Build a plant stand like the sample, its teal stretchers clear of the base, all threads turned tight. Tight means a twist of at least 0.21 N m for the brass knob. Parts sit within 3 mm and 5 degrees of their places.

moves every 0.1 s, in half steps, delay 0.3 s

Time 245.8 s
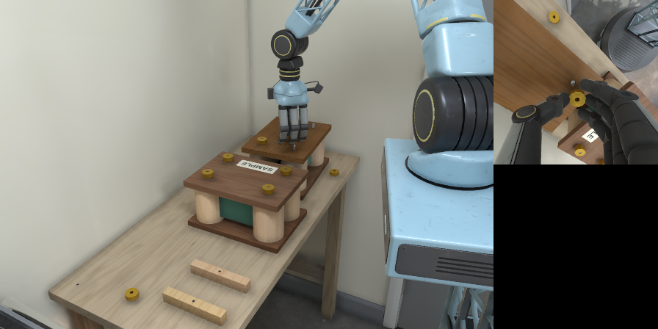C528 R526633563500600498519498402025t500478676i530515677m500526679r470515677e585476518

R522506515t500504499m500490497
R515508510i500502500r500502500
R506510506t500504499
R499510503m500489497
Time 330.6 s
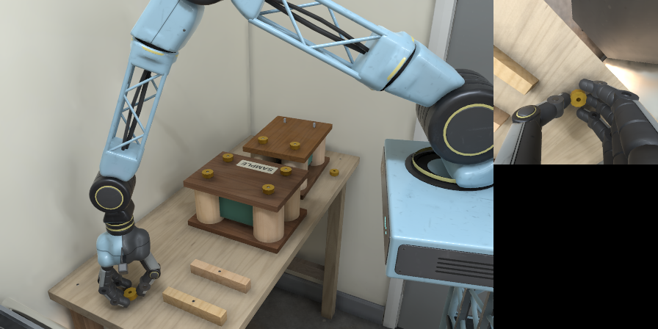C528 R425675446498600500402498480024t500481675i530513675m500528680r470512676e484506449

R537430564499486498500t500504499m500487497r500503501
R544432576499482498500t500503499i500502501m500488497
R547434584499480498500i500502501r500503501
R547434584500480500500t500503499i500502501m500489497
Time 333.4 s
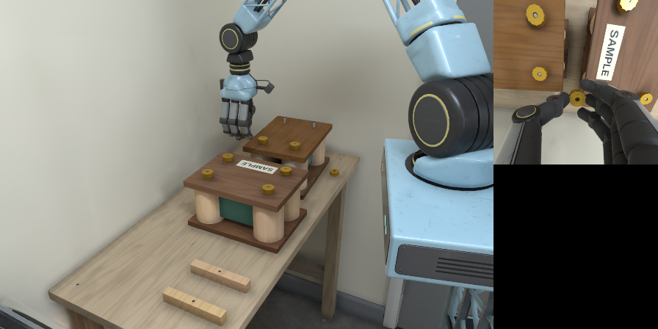C528 R493628568500600498462498407025t500478676i530516676m500526679r470515677e562482519

R556498599500478500500e550540545
R556500599500478500500
R558500600500478500500
R556500599501476502500
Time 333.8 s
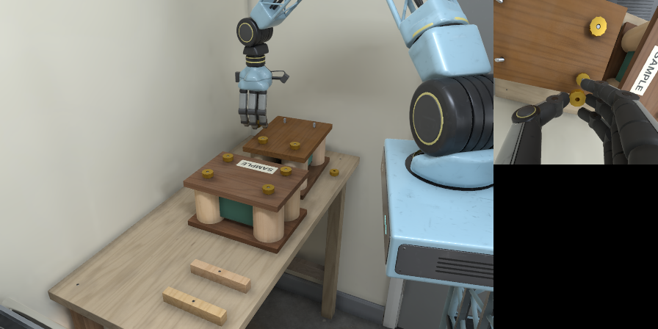C528 R504628589500600498479498402025t500477676i530517677m500526679r470516677e571489528

R551506588501478502500
R546514575500484500500m500491497
R535520549502490499500
R523522528502492499500
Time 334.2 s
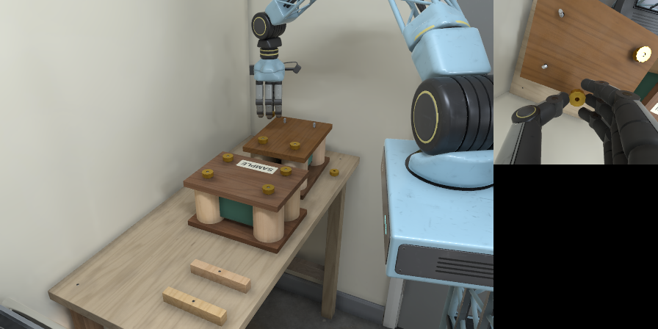C528 R516628609500600497495497400025t500477676i530517677m500526679r470516678e580499537

R513518511
R507514505
hold
hold
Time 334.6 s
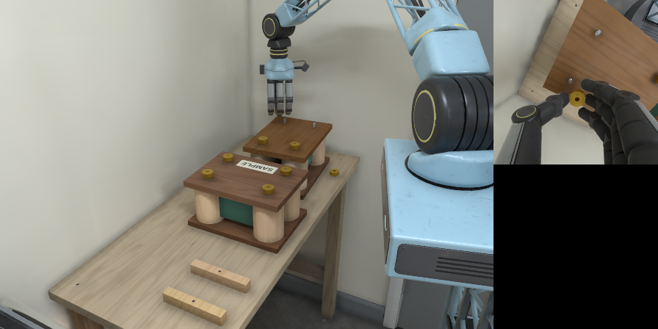C528 R523632619500600497503497400025t500477677i530517677m500526679r470516678e582505541

hold
hold
hold
hold
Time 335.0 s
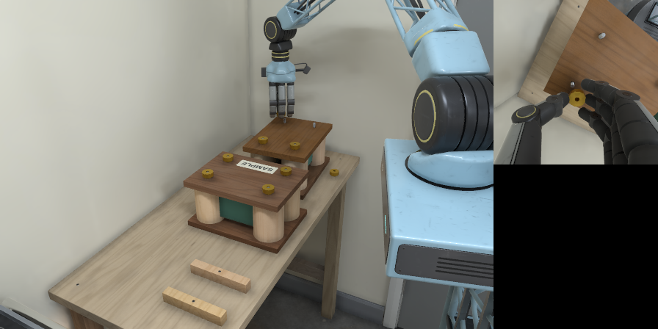C528 R523633619501600498503498400025t500477677i530517677m500526679r470516678e582506541

hold
R499500498
hold
R499498498
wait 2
R508502502
R516504507
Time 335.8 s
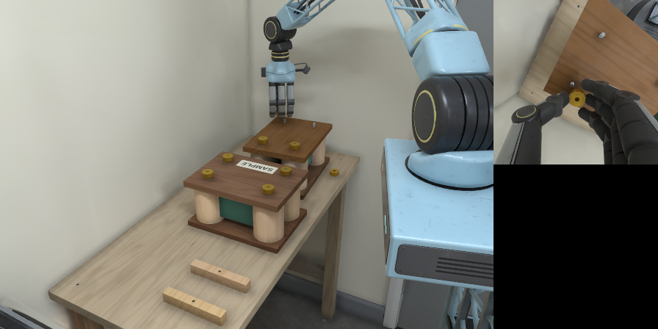C528 R523633619501600498503498400025t500477677i530517677m500526679r470516678e582505541

R525506511
R525506511
R517508509
R507510505
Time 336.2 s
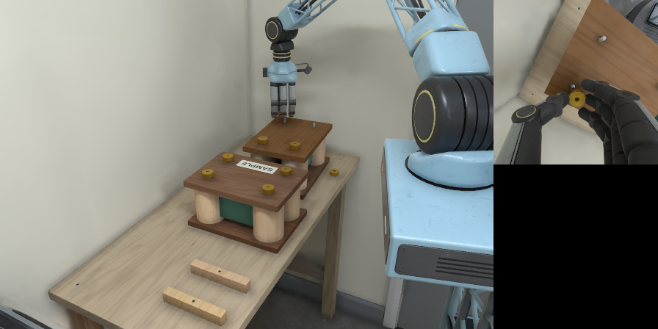C528 R526634621501600498503498400025t500477677i530517677m500526679r470516678e583506541

R501510502
R497510499
R497510499
R499512498
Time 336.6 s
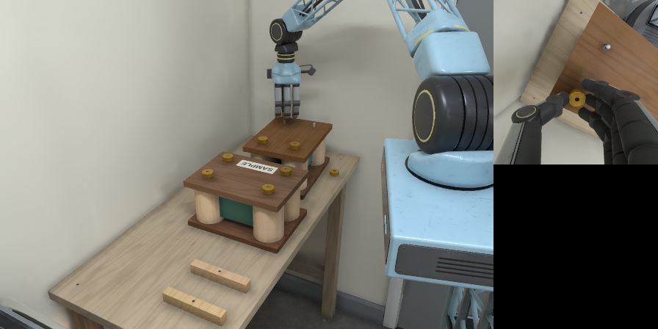C528 R528636622500600498503498400025t500477677i530517677m500526679r470516678e584507542

R500512500t500505498m500491498
Rt500506498
hold
Rt500506498i500499500m500489498r500499500
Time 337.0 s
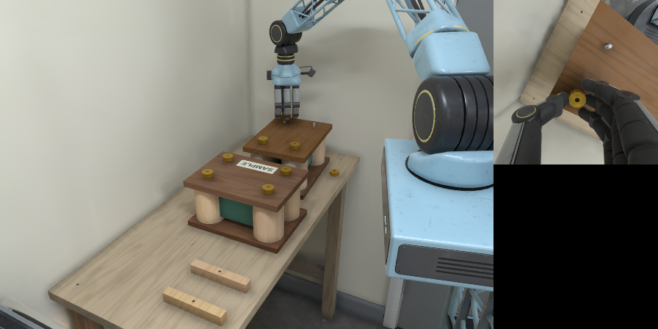C528 R528637622500600498503498400025t500477676i530517677m500526679r470516678e584508543

Rm500489497r500499499
R499502498t500507498
R499498498
R496492498t500506498
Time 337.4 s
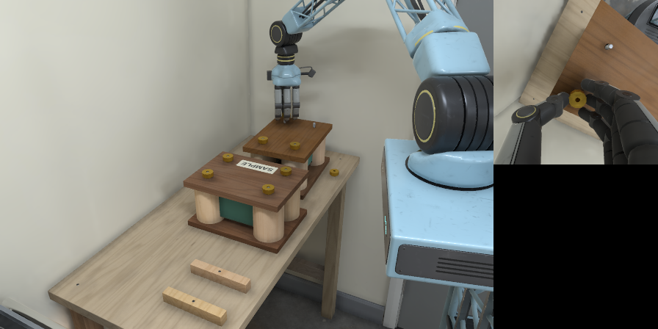C528 R528637622500600498503498400024t500478676i530517677m500526679r470516677e584508543

R495488499
R489486497
R482488497
R481492495
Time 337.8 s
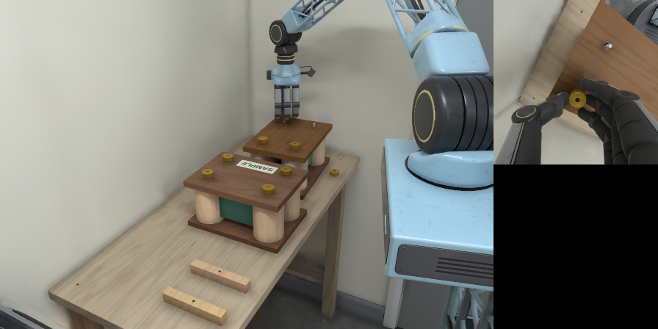C528 R527636622501600498503498400025t500478676i530517677m500526679r470515677e584508542

R484494496
hold
hold
hold
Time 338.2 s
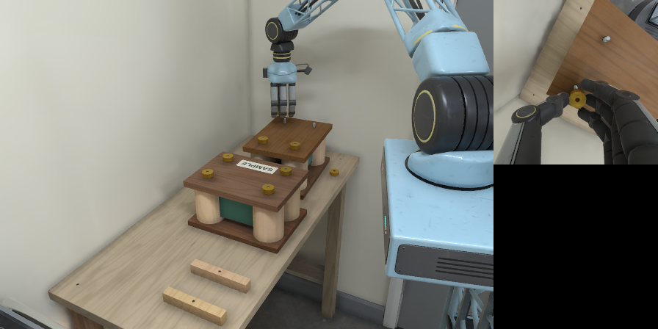C528 R524634621501600498503498400025t500478676i530517677m500526679r470515677e582507542

R508500502
R515500503
R524502505
R526504505
R519506505
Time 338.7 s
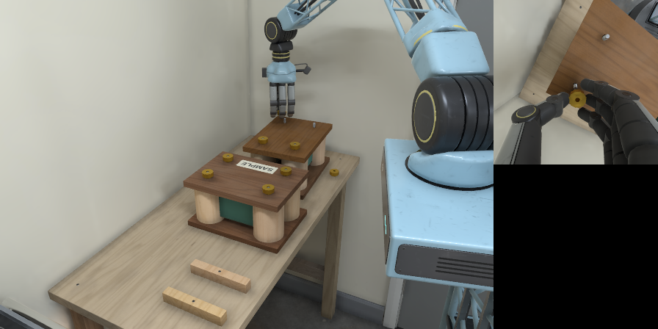C528 R525634621501600498503498400025t500478676i530517677m500526679r470515677e582507542

R508508502
R497510499
R496510498
R497510499
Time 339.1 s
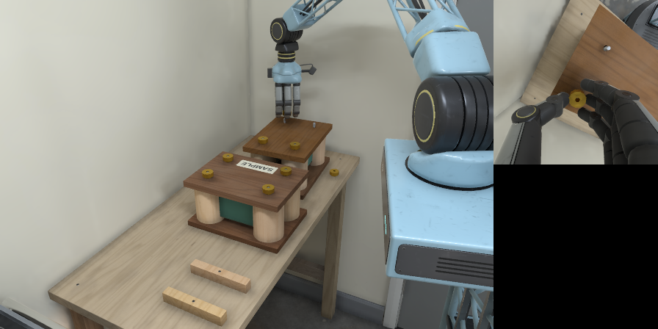C528 R529635622500600498503498400025t500478676i530517677m500526679r470515677e585507542

R500508500
hold
R499506498
Rt500507497
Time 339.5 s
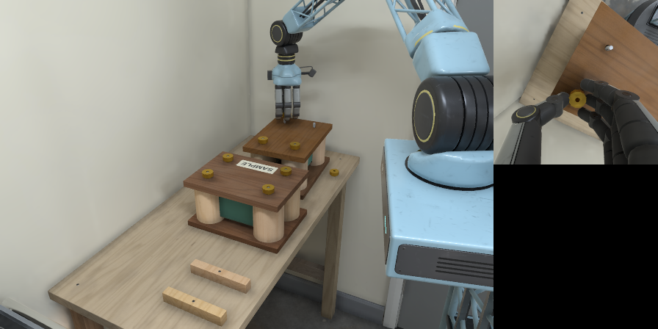C528 R528637622501600498503498400024t500478676i530517677m500526679r470515677e584508543

Rt500507498
Rm500488497r500499500
Rt500508497i500499499
Rt500509497
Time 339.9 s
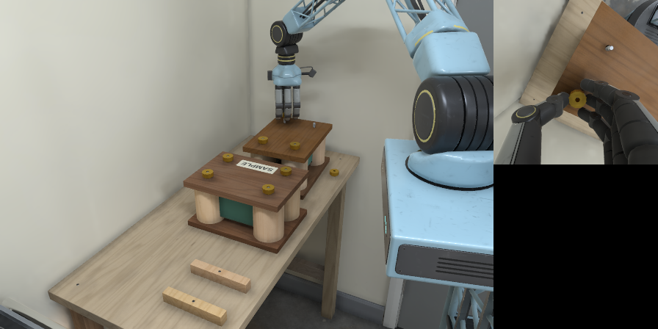C528 R528637622500600498503498400024t500478676i530517677m500526679r470515677e584508543

R501506497
Rm500487497
Ri500499500r500499500
R502506499
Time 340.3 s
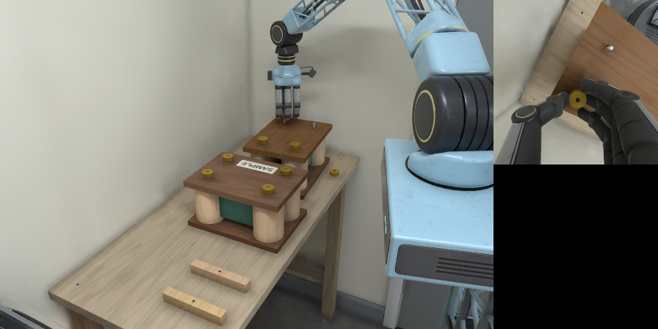C528 R528637622500600498503498400024t500478675i530516676m500526679r470515677e584508543

R503506501
R501506502
R498504501
R496504500t500507498i500501500m500488497r500501500
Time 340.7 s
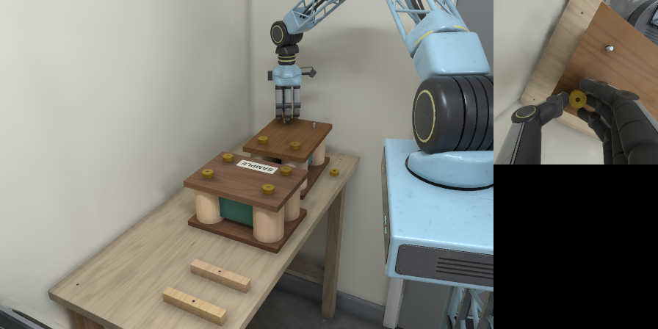C528 R529638622500600498503498400024t500478675i530515676m500526679r470514676e584508543

R495504499t500506498
R495506499
R495506496t500505499m500488497
R497506495t500506498
